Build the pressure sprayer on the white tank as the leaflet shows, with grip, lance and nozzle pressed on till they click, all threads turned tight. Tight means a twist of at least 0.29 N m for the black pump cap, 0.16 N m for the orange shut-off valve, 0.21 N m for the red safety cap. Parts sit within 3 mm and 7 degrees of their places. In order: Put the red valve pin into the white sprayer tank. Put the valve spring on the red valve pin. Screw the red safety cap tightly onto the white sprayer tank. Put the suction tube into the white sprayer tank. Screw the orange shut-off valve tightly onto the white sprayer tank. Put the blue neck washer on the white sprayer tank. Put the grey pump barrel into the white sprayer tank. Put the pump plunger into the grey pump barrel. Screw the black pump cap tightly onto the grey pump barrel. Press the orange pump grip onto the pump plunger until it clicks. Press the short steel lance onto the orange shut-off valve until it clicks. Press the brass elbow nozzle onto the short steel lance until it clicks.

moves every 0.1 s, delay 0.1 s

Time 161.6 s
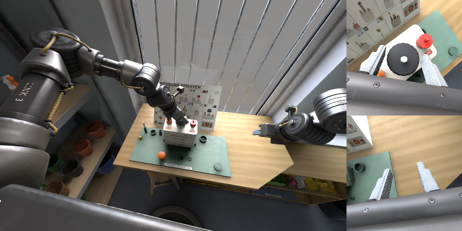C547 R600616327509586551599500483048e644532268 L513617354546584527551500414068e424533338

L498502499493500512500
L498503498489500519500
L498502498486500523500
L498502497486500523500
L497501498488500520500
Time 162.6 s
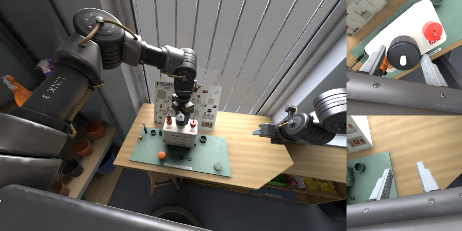C547 R600616327509586551598500483048e644532268 L511618352500600501552501414068e456524334

hold
hold
L500500500500487500500
L500500500500472500500
L499501500500458500500
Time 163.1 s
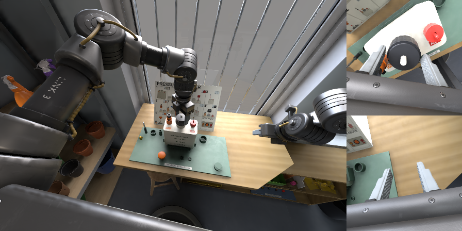C547 R600616327509586551599500483048e644532268 L511618352500600501561501421068e457524334

L499501500500449499500
L499500500500444499500e498505502
L500499500500443500500e500500500
L500500499500443500500e502498499
L501500499500443500500e500501500
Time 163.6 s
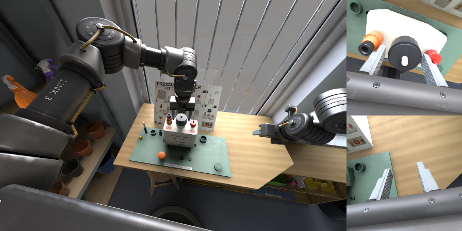C547 R600616327509586551598500483048e644532268 L511618352500600501600500500068e455528335

L500500500500442500500e499500500
L500500500500443500500e500500500
L499500500500443500500e500500500
L500500500500443499500e500500500
L500500500500443499500e500499500
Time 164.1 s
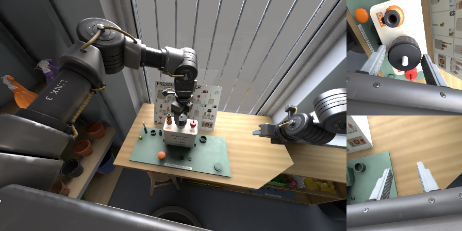C547 R600616327509586551599500483048e644532268 L511618352500600501553500585068e456528336

L500500500500443500500e500500500
L500499500500443500500e500500500
L500500500500444500500e500501500
L500500500500451500500
L500500499500462500500e499501500
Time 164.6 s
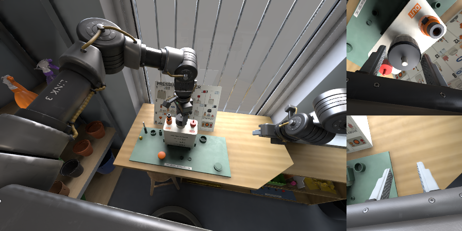C547 R600616327509586551598500483048e644532268 L511618352500600501458499591068e455528336

L499500499500478500500
hold
hold
hold
L500500500500500500460
L500500500500500500460
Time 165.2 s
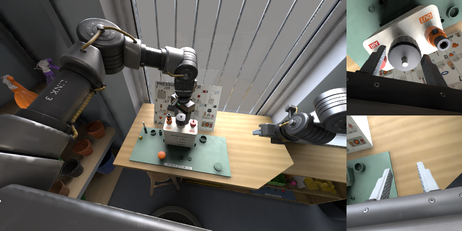C547 R600616327509586551599500483048e644531268 L511618352500600501436499577068e455528336

L500500500500500500460
L500500500500500500490
L500500500500507500490
L500501500500520500490
L500501500500535500500e502491497
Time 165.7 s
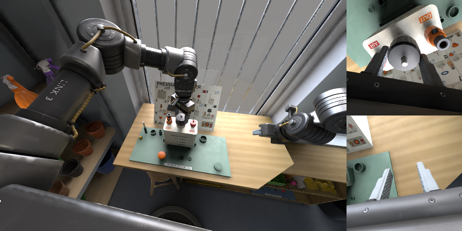C547 R600616327509586551599500483048e644531268 L511618352500600500438499578059e455528336

L500501500500547500500
L500501500500553500500
L500501499500556500500e505487495
L500501499500557500500
L500501499500556500500
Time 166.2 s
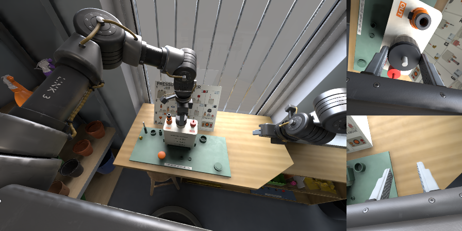C547 R600616327509586551599500483048e644532268 L511618353500600501512499599059e457523334

L500501499500556501500
L500501500500556501500e509487493
L500501499500556501500
L500501499500556501500e504495497
L500501499500556501500e500502500
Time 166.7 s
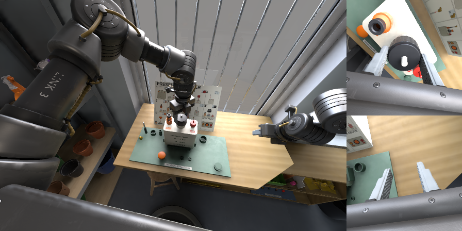C547 R600616327509586551598500483048e644532268 L511619353500600501590499545059e460517331

L500501500500556501500
L500501500500556501500e501501500
L500501500500557501500e501502501
L500501500500556501500e501502501
L500501500500556501500e501501500
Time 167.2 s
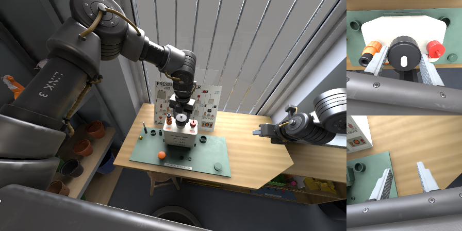C547 R600616327509586551599500483048e644532268 L511619352501600500586500450059e459517331

L499501500501556501500
L499501500501556501500e501501500
L499501500501556501500
L500501500501556500500e500502501
L500501501500556500500e499502501
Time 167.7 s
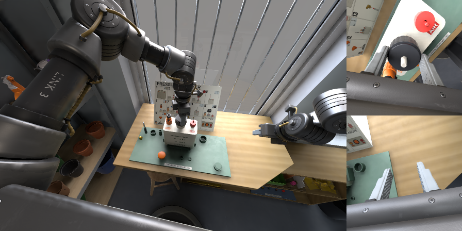C547 R600616327509586551598500483048e644532268 L511619352500600500505500400059e460517331

L500501501500556500500e500502501
L500501501501551500500e500500500
L500501500501543500500e499502501
L500501500501529500500
L500501500500515500500
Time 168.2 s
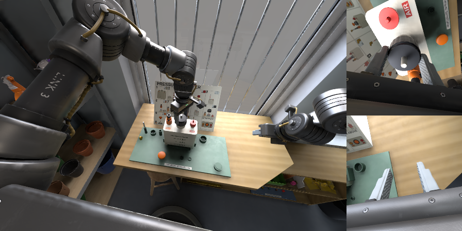C547 R600616327509586551599500483048e644532268 L511619352500600500425500434059e460517331

hold
hold
hold
L500501500500499499510
hold
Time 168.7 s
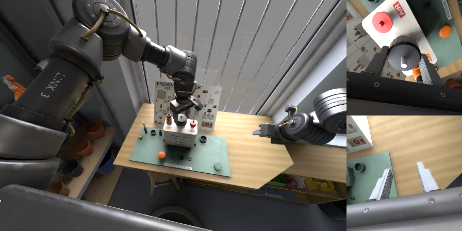C547 R600616327509586551599500483048e644532268 L511619352500600500416500445059e461517331

hold
hold
L500499500501493500500
L500499500500481500500
L499500500500466500500
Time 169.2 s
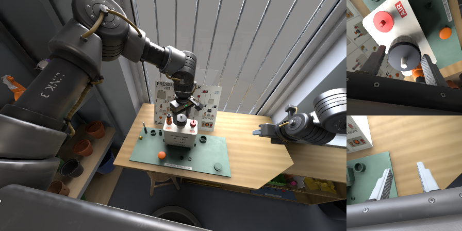C547 R600616327509586551599500483048e644532268 L511619352500600501420500440069e460518331

L499500500500454500500
L499500500500447500500
L500500500500445500500
L500500500500445500500
L500500500500445500500
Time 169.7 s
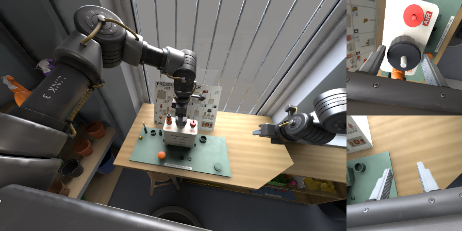C547 R600616327509586551599500483048e644532268 L511619352500600500492500400069e457523334

L500500500500445500500
L500500500501444500500
L500500500501444500500e497509503
L500500500500446500500e500500500
L500500500500445500500
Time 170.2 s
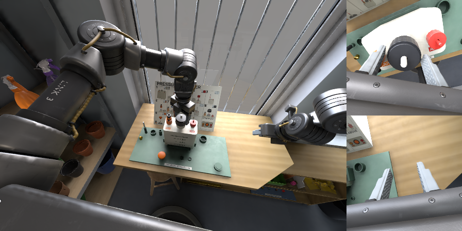C547 R600616327509586551599500483048e644532268 L511619352500600501578500437069e455529336

L500500500500445500500e501498499
L500500499500445500500e499500500
L499499500500444500500e501496499
L500500500500445499500
L500500500500445500500e499500500
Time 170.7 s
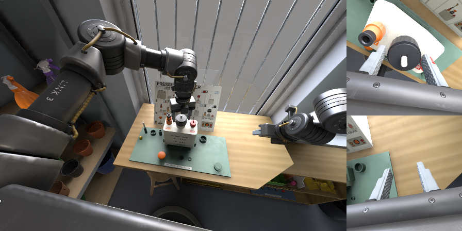C547 R600616327509586551599500483048e644532268 L511619352500600500596500529069e455529336

L500500500500444500500e500501500
L500500500500445500500e501497499
L500500499500445500500e500500500
L500500500500445500500e501498499
L500500500500445500500e500500500
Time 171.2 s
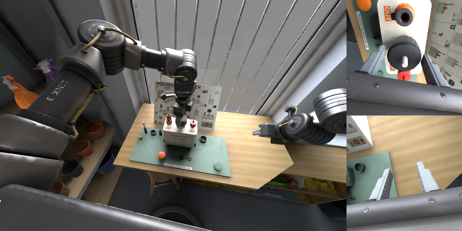C547 R600616327509586551599500483048e644532268 L511619352500600500530500595069e455529336

L499500500500445500500e501497499
L500500500500450499500
L500500500500457500500e498503501
L500500500500470500500
L500499500500486500500
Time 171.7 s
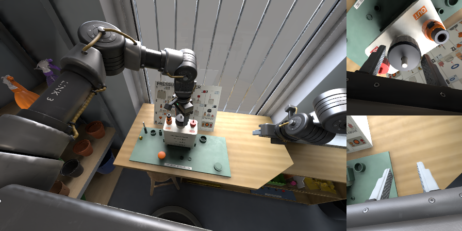C547 R600616327509586551599500483048e644532268 L511619352500600500448500585069e455530336

hold
hold
L499500499500500500460
L499500499500500500460
L500500500500500500460
hold
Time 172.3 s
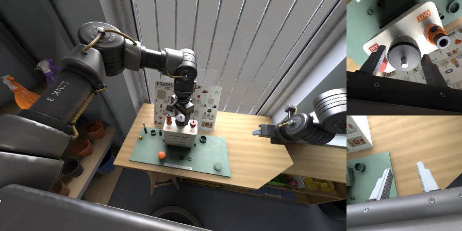C547 R600616327509586551599500483048e644532268 L511619352500600500442500581068e455530336

L500500500500500500490
L500500500500500500490
L500500500500502500490
L500500500500513500500
L500501500500527500500
L500501500500541500500
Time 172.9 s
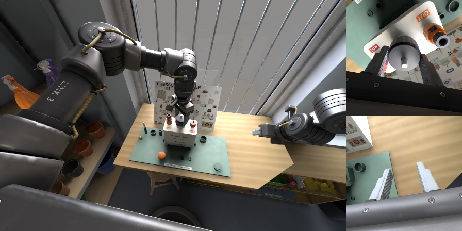C547 R600616327509586551599500483048e644532268 L511619352500600500448500585058e455530336

L500501500500551500500e504489496
L501501500500555500500
L501501500500556500500
L500501500500556500500e507486494
L500501500500556500500
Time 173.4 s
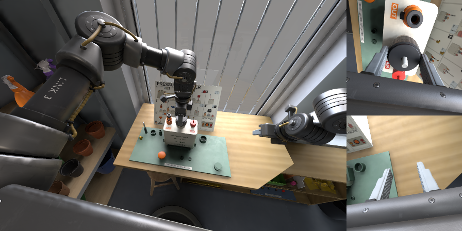C547 R600616327509586551599500483048e644532268 L511619353500600500530500595058e457525334

L500501499500557501500
L500501499500556501500
L500501499500556501500
L500501499500556501500e505494496
L500501499500556501500e502499499
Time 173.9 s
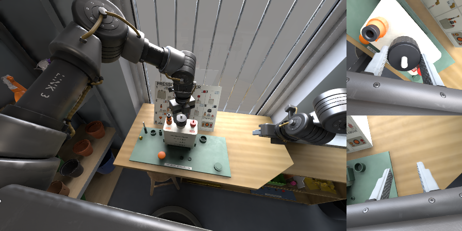C547 R600616327509586551599500483048e644532268 L511619352500600500596500528058e460518331

L500501500500556501500
L500501500500557501500e501501500
L500501500500556501500e501501500
L500501500500556501500e500502501
L500501500500557501500e502501500
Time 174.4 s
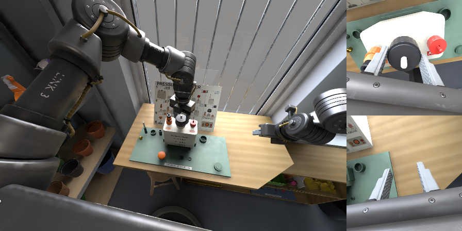C547 R600616327509586551599500483048e644532268 L511619352500600500576500435058e460518331

L499501500501557500500e501500500
L499501500501556500500e500501500
L499501500501555500500
L499501501501556500500e501501500
L500501501501557500500e501500500
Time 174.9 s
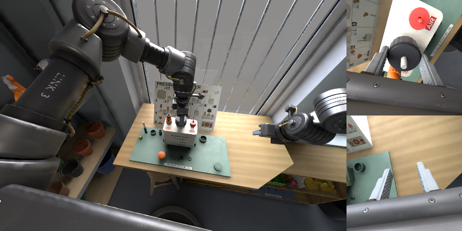C547 R600616327509586551599500483048e644531268 L511619352500600500488500401058e460517331

L500501501501555500500e499502501
L500501501501547500500
L500501501501537500500
L500501501501522500500
hold
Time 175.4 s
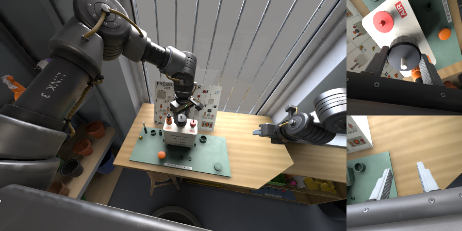C547 R600616327509586551598500483048e644531268 L511620352500600500416500445058e461517330

hold
hold
L500500501500500500510
hold
hold
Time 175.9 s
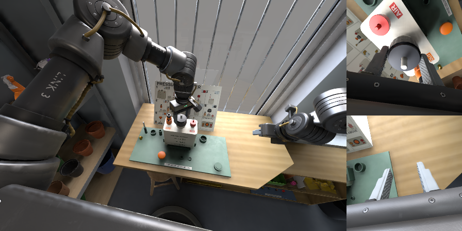C547 R600616327509586551599500483048e644531268 L511620352499600500412499452058e462516330

L499501500501499499500
hold
hold
L501499500500493500500
L501499500500481500500
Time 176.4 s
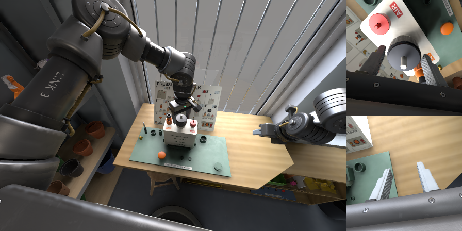C547 R600616327509586551599500483048e644531268 L511620352500600500413500451068e461516330

L500500500500466500500
L499500500500453500500
L499500500500446500500
L500500500500445500500
L500500500500445500500
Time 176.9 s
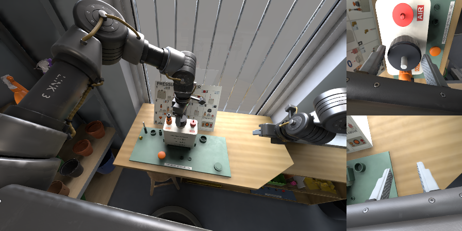C547 R600616327509586551599500483048e644531268 L511620352500600500467500406068e459520332

L500500500500445500500
L500500500500444500500
L500500500500444500500
L500500500500445500500
L500500500500445500500e497509503
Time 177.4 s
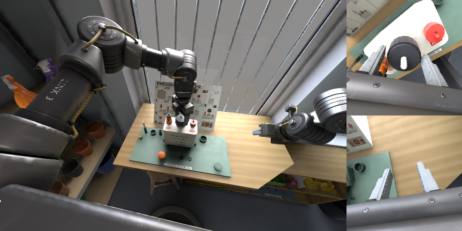C547 R600616327509586551599500483048e644531268 L511620352500600500560500420068e456527335

L500500499500444500500e499502501
L500500499501444500500e500500500
L500500500501445500500e502497499
L500500500500444500500
L500499500500444500500e499499500
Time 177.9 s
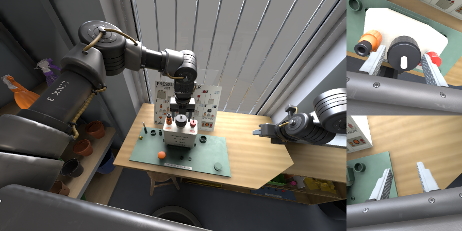C547 R600616327509586551598500483048e644532268 L511620352500600501600500505068e455530336

L499501500500444500500e499500500
L499500500500444500500e501497499
L500500500500444499500e500500500
L500499500500445499500e500499500
L500500500500444500500e500501500
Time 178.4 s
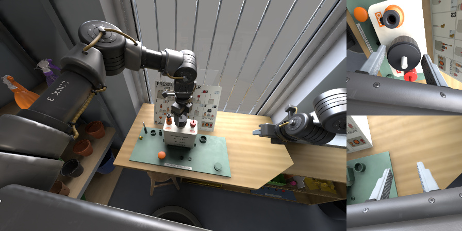C547 R600616327509586551599500483048e644532268 L511620352500600501551499586068e455529336

L500500500500445500500e501498499
L500500499500444500500
L500499499500449500500e499499500
L500500500500458500500e499499500
L500500500500471500500
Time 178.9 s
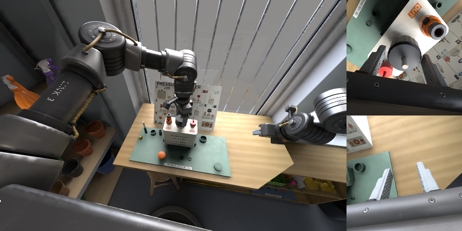C547 R600616327509586551599500483048e644532268 L511620352500600500460499592068e455530336

L500500500500486500500
hold
hold
L499500500500501500460
L499500499500500500460
L500500499500500500460
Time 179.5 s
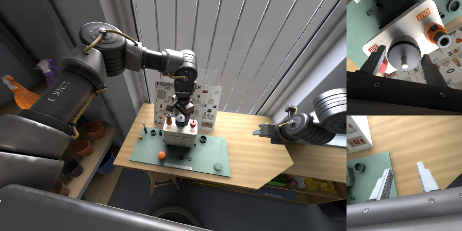C547 R600616327509586551599500483048e644532268 L511620352500600501444499583068e455530336

L500500500500500500460
L500500500500503500490
L500500500500513500490
L500500500500527500490e502491497
L500501500500541500500
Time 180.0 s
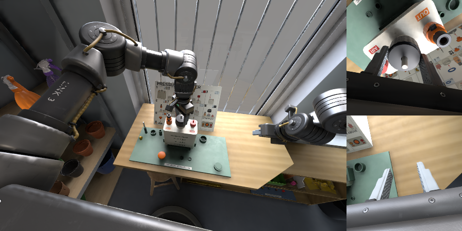C547 R600616327509586551599500483048e644532268 L511620352500600501450499586059e455530336

L500501500500550500500
L500501500500555500500
L500501500500556500500e506487495
L500501500500556500500
L500501500500556501500
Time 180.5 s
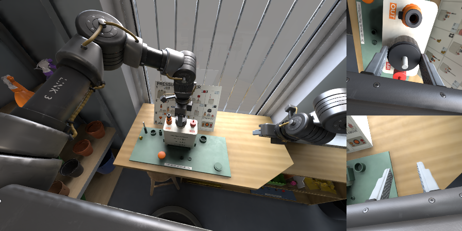C547 R600616327509586551599500483048e644532268 L511620352500600501532499595059e457524334

L500501500500557501500
L500501500500556501500
L500501500500556500500
L500501500500556501500e504495497
L500501500500556501500e502500499
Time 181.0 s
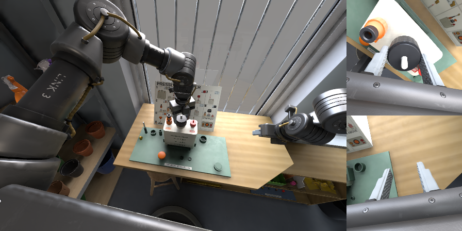C547 R600616327509586551598500483048e644532268 L511620352500600501597499525059e460519331

L500501500500556501500e500503501
L500501500500556501500
L500501500500557501500e501501500
L500501500500556501500e501501500
L500501500500556501500e501503501
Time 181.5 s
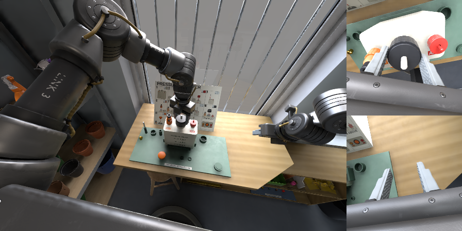C547 R600616327509586551599500483048e644532268 L511620352501600500574500433059e460518331

L500501500500557501500e501501500
L500501500501557501500e501501500
L500501500501555500500e501501500
L500501500501556500500e501500500
L500501500501556500500e500500500
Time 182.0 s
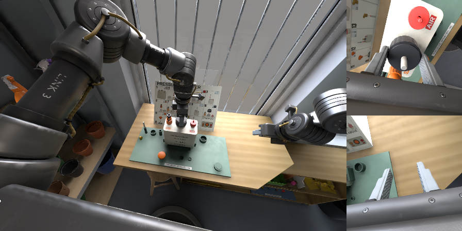C547 R600616327509586551599500483048e644532268 L511620352500600500485500401059e460519331

L500501500501555500500
L500501500500548500500e500501500
L500501500500537500500
L500501500500522500500
hold
